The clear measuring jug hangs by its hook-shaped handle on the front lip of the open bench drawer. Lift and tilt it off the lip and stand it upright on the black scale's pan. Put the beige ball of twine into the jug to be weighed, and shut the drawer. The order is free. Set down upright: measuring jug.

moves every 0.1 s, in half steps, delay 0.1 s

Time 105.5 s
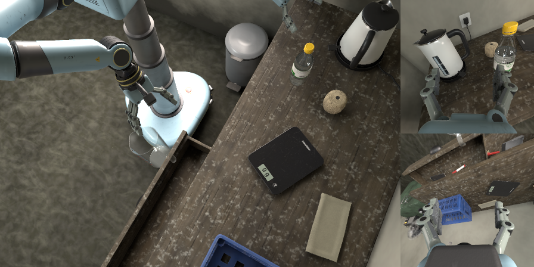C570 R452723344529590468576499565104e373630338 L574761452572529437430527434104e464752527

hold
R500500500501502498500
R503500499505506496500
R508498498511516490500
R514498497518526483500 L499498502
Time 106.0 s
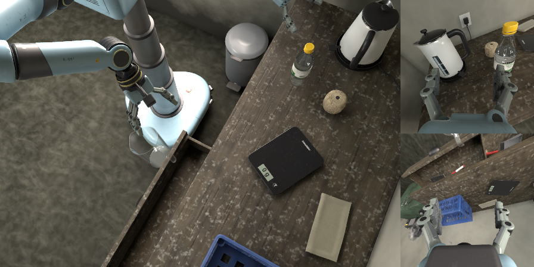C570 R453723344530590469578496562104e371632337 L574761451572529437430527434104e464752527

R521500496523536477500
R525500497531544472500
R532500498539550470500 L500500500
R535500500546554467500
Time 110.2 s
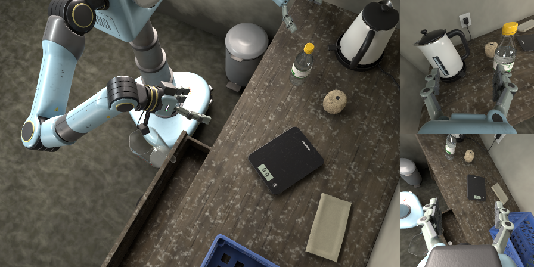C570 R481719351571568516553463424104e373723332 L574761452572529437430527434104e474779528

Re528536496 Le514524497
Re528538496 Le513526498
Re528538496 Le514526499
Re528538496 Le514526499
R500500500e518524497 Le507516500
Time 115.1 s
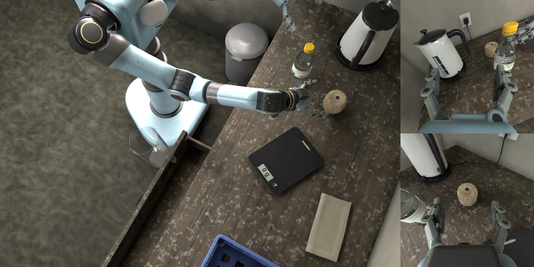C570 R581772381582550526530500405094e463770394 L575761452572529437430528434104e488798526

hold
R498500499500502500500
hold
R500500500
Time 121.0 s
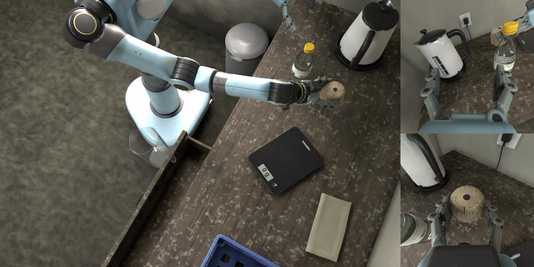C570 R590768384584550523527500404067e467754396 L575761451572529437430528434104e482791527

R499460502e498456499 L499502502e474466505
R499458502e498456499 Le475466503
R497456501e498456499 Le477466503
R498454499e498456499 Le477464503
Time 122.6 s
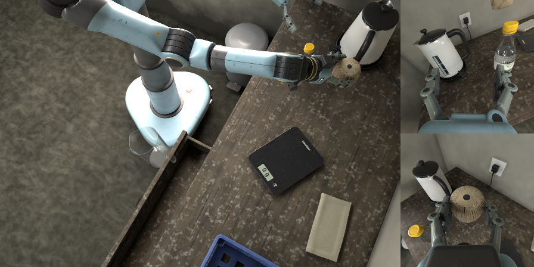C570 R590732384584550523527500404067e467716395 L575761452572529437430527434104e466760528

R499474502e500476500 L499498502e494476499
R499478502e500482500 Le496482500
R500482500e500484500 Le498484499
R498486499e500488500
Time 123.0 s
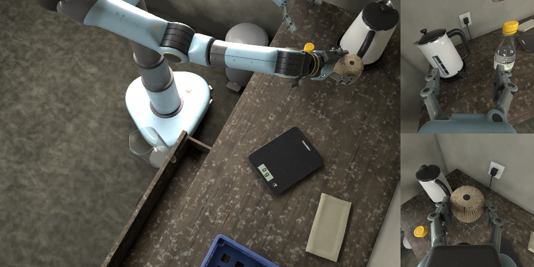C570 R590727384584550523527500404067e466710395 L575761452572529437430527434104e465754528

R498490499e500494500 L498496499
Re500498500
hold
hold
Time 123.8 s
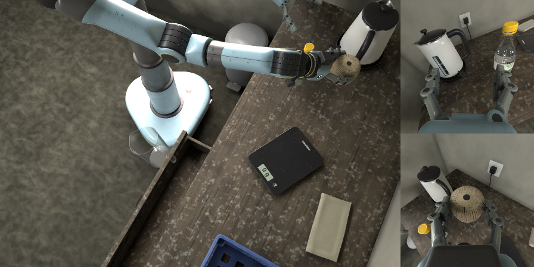C570 R586727383584550523524504403067e464712396 L575761451572529437430527434104e464752527

R422536478518514509500
R413540478518516509500
R409542477516518508500
R407540479516520508500
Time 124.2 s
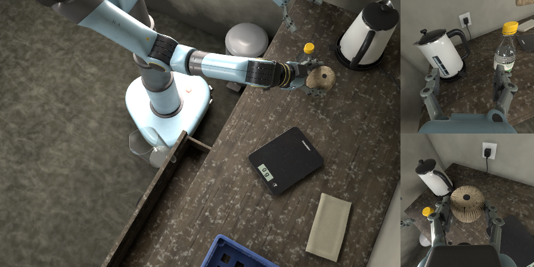C570 R569735378583552519512517402067e453727398 L575761451572529437430527434104e464752527

R405538480515520507500
R404536481514520508500
R402534485514522508500
R401532487512522507500
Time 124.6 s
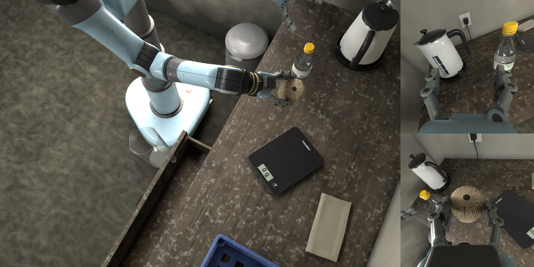C570 R548744373583555512496528404067e437741401 L575761451572529437430527434104e464752528

R400532488512524507500
R400530488512524507500
R400530491510524506500
R399528493510524506500
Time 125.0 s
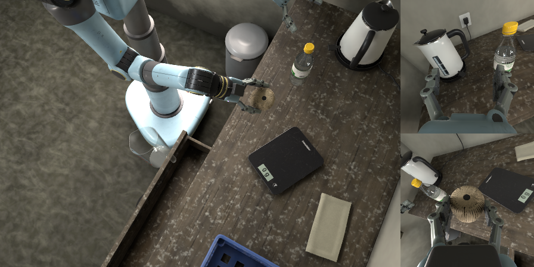C570 R526751371581558503477536410067e418750404 L575761452572529437430527434104e464752528

R398528494510524506500
R397528496509524508500
R399530497509524508500
R399530497508526510500
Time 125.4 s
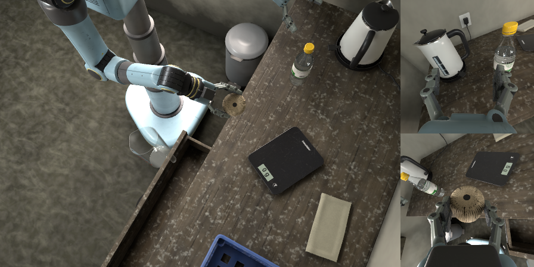C570 R504757370578562493460541418067e397754407 L574761451572529437430527434104e464752528

R398530499508526510500
R397528501506524509500
R397528501505524510500
R396528502505524510500
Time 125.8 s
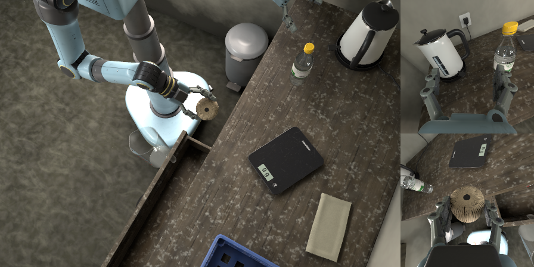C570 R482764369571568483443543430067e374752408 L574761452572529437430527434104e464752528

R397528503505524510500
R396530502504524512500
R397530501504524512500
R398532499504524512500
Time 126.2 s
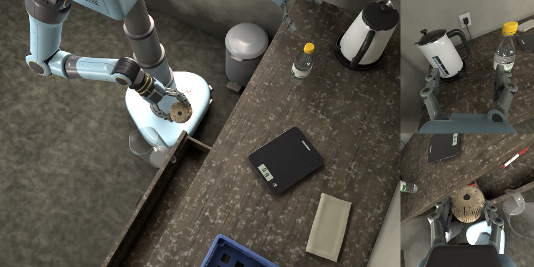C570 R460770370562574475428541444067e351743407 L574761452572529437430527434104e464752528

R398536494503524514500
R400538488502524513500
R402542480500524512500
R406544474499522513500
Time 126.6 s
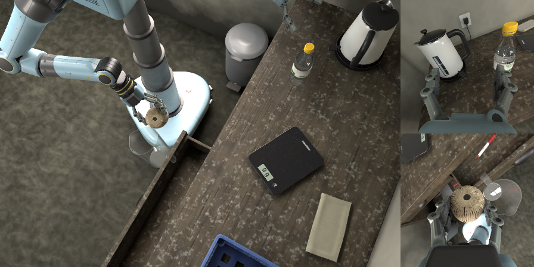C570 R438779368550580467416535459067e332729402 L574761452572529437430527434104e464752527

R418540469497520512500
R431536467497518510500
R450526474498514508500
R468516483499508506500
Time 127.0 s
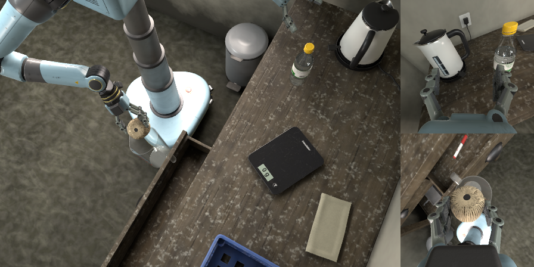C570 R422787362538583460409528471067e324716392 L574761451572529437430527434104e464752527

R484508492498504503500
R494502499
hold
hold
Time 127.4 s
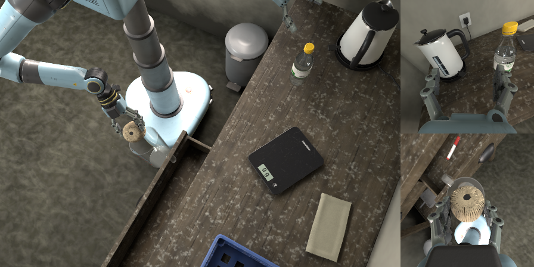C570 R419789360536584458407526473067e323714391 L574761452572529437430527434104e464752527

hold
hold
R500500500
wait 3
R505512499
R509524496
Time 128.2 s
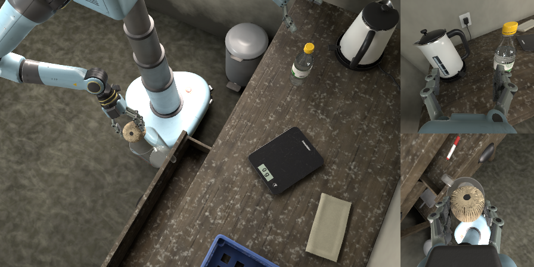C570 R419789360536584458407526473067e323714391 L574761451572529437430527434104e464752527

R513534494
R516540493
R515538495499500502500
R511530497
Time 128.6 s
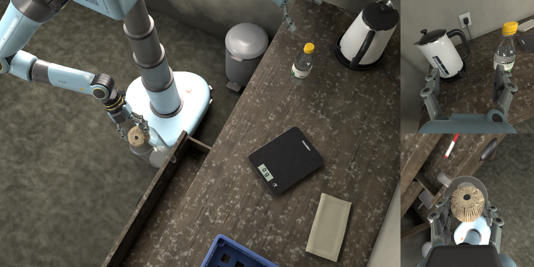C570 R422798358535584458407526473067e327722398 L574761451572529437430527434104e464752527

R509526496
R508524495
R507524497
R505522499500498500510
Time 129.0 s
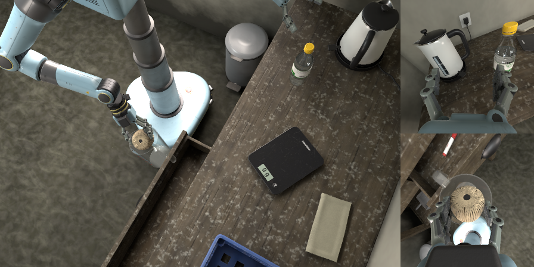C570 R425804357535584458407525473067e332728404 L574761451572529437430527434104e464752527

R504512498
hold
hold
hold
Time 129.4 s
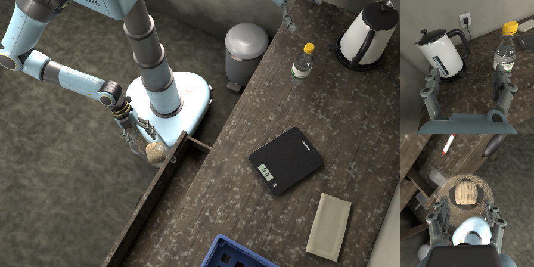C570 R425806357535584458407525472076e333730405 L574761452572529437430527434104e464752527

hold
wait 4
R497498501
hold
hold
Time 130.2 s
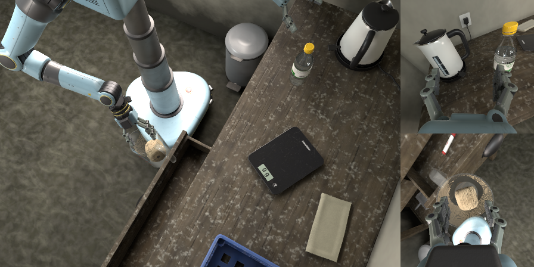C570 R425806357535584458407525472076e333730405 L574761452572529437430527434104e464752527

hold
R495488504
R491476506
R489464507498500499500
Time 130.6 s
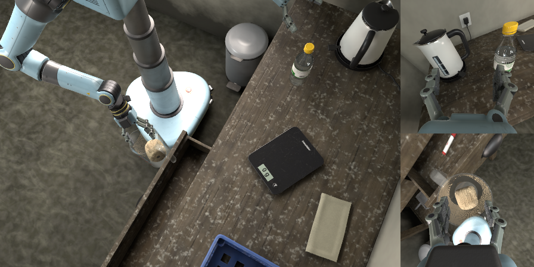C570 R424804357535584458407525472076e332729404 L575761451572529437430527434104e464752527

R488458509498500499496
R492466509497500501500
R499478509495498501482
R505482515492494502500
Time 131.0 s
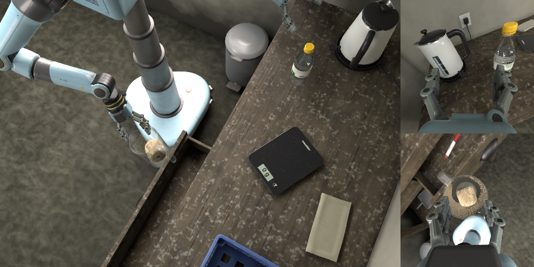C570 R422797359535583457407525472071e328724402 L574761451572529437430527434104e464752527

R507482523489492503472
R519484535485488502500
R530488544480482502485
R533492541481482505500
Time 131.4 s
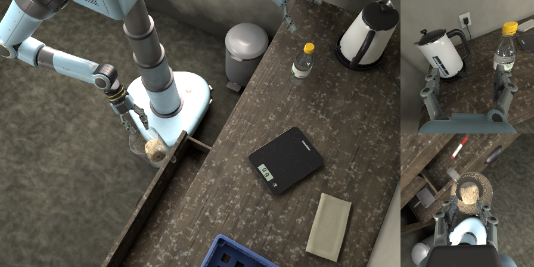C570 R425793365537579451410520462038e329726414 L574761451572529437430528434104e464752527

R531498533484486504500
R530514516487490502500
R529528499492492502500
R525534485
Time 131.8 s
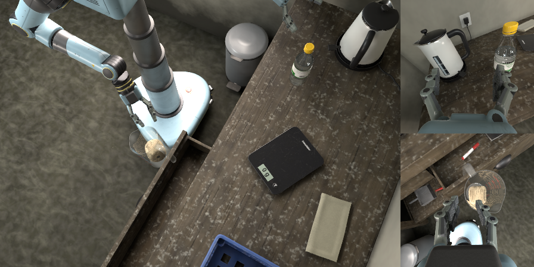C570 R432795370540574446413512452038e339731436 L574761452572529437430527434104e464752527

R520534479 L500500500
R518532478498500499500
R515530479
R513526482
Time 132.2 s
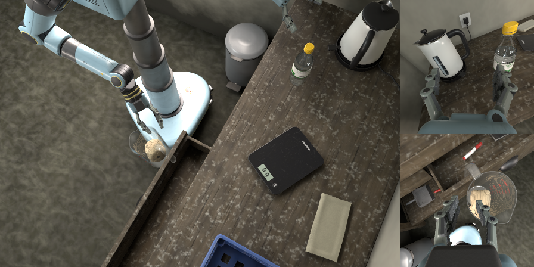C570 R437802366541573445414511451038e344736433 L574761452572529437430527434104e464752528

R511520486
R505510491
hold
hold
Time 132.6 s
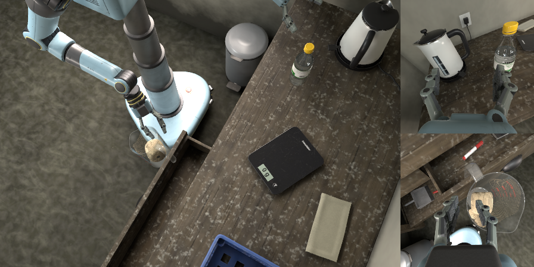C570 R439806363541573445414511451038e347739429 L575761452572529437430527434104e464752528

R500500500500500500462
hold
hold
hold
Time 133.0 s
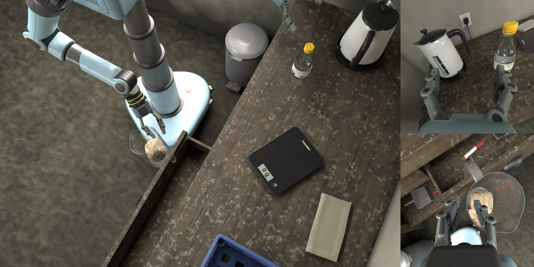C570 R439806363541573445414511451024e347739429 L575761452572529437430527434104e464752528

hold
hold
hold
hold
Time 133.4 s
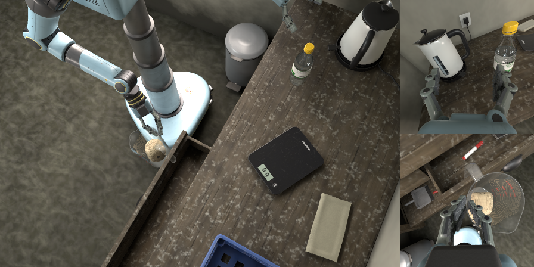C570 R439806363541573445414511451004e347739429 L574761452572529437430527434104e464752528

R499486502
R496472502502500501500
R495460504
R495454504
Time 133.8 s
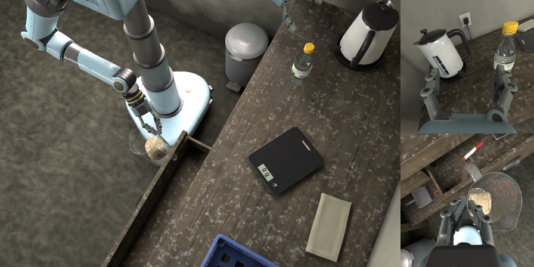C570 R438802364540574446414511451004e346738429 L575761452572529437430527434104e464752528

R495446504498500499500
R493438503
R500434500
R509432494496498502500
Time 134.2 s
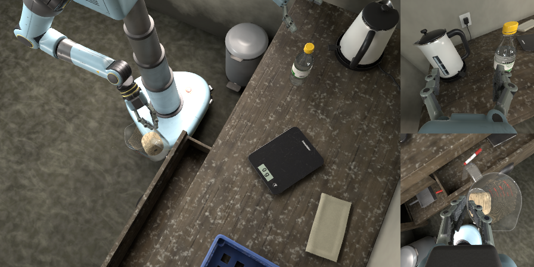C570 R437790365541574446414511451004e341735429 L574761452572529437430527434104e464752528

R525432485495492509500
R545434476493488515500
R568440469492482516500
R583444466493478519500
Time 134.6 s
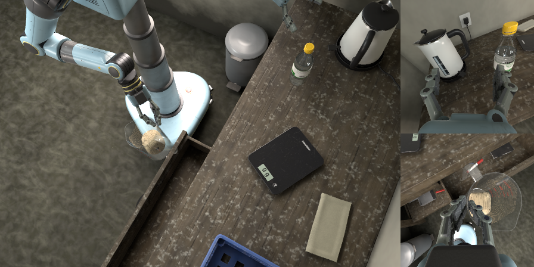C570 R443776361538576447417503445004e346739424 L574761452572529437431528434104e464752528

R593450465493476519500
R597458467495474516500
R598462470497474512500
R598464473500474512500
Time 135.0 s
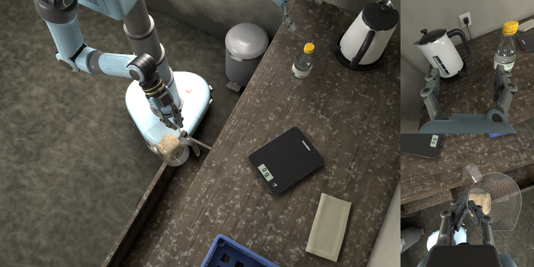C570 R463766354537579451429490430004e371751415 L575761452572529437431527434104e464752528

R600466474498474511500
R601470477499474509500
R601472479500476507500
R602476482500476507500
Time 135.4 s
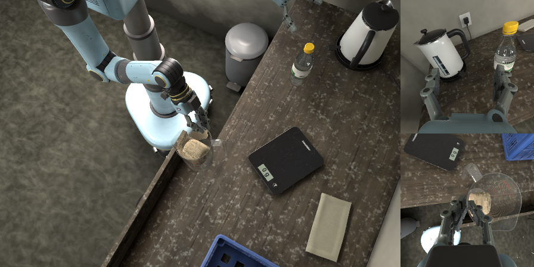C570 R486760349539582459445485418004e398754405 L575761452572529437431527434104e464752528

R604482486499476509500
R605486489499476509500
R605488493499474506500
R604492498500474504500
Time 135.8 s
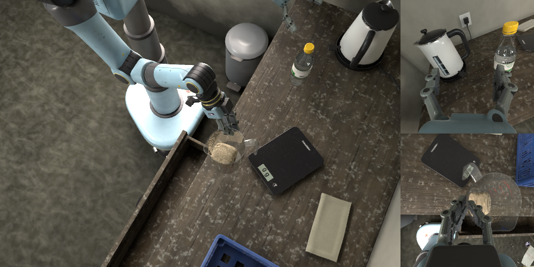C570 R509756346540586467463482409004e422748399 L575761452572529437431527433104e464752527

R606498503500474504500
R606502506497474505500
R606506510497474505500
R601512514498474503500
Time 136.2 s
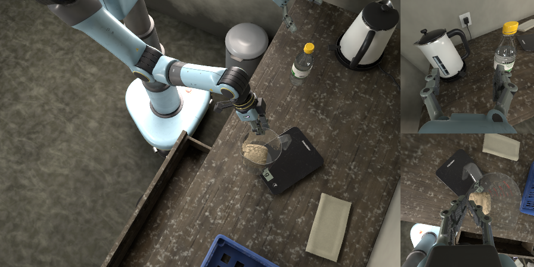C570 R533756347542587475483480403004e440738395 L575761452572529437431528433104e464752527

R589518519499476502500
R573522518498480499500
R552520515498486499500
R533516511498490499500
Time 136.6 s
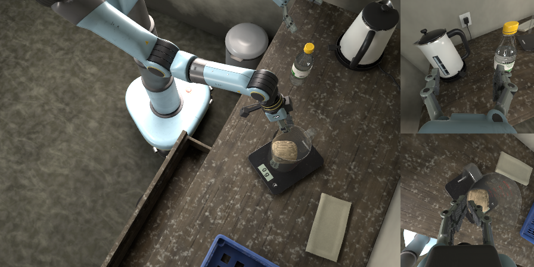C570 R551760350543588482500480402004e453726393 L575761452572529437431527434104e464752527

R515508507
hold
hold
hold
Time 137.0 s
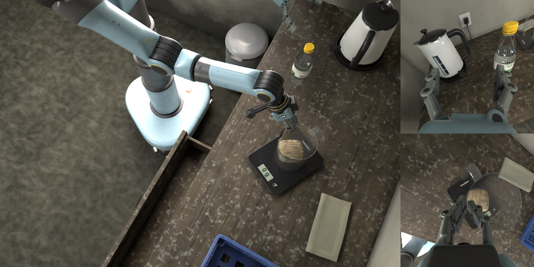C570 R555762351544588483503479402004e456722392 L575761452572529437430527434104e464752528

R498500499
R498502499500502500500
R499506502501504498500
R499506502502506497500
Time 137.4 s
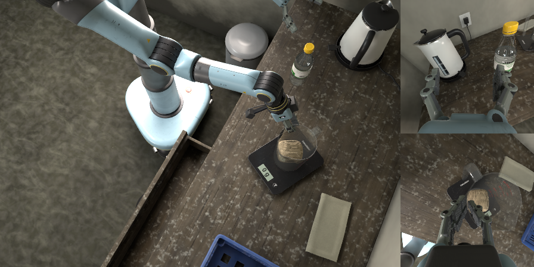C570 R555762351544588483502480402004e456722392 L575761452572529437430527434104e464752528

R499508502504506498500
R497506501
R497506501
R497508501
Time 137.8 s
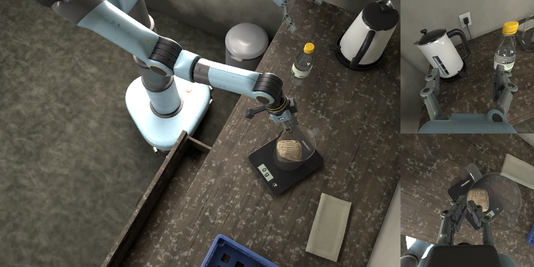C570 R555765351544588484499483402004e455723392 L575761452572529437430527434104e464752528

R499508502
R499498502
hold
hold
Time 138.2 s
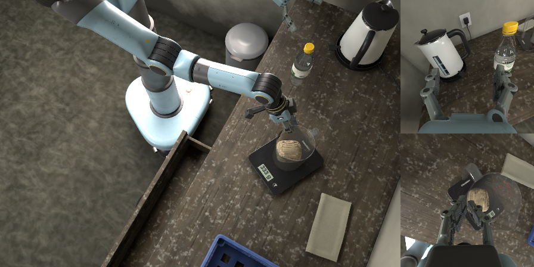C570 R554765352545588484499482402004e455723392 L575761452572529437430527434104e464752528

hold
R498498499
hold
R498498499498500499526
